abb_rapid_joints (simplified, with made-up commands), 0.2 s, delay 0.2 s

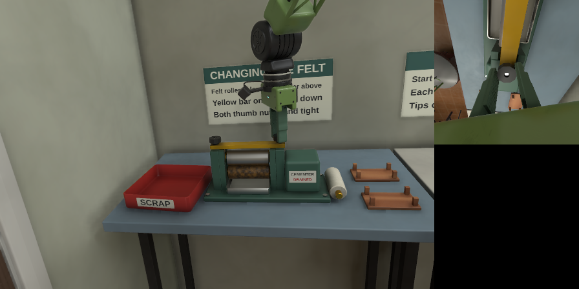R joints -4 42 92 0 46 103, 917 66 141, 0 0 -100, 99 -15 0, 30. Torso joints 594. Base. Camera 246 452 411, 90 -30 -33, -34 -93 -9
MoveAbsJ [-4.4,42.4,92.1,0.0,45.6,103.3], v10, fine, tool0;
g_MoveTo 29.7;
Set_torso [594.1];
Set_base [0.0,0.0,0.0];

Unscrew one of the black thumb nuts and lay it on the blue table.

MoveAbsJ [-4.3,42.5,92.0,-0.1,45.6,65.2], v10, fine, tool0;
g_MoveTo 19.4;
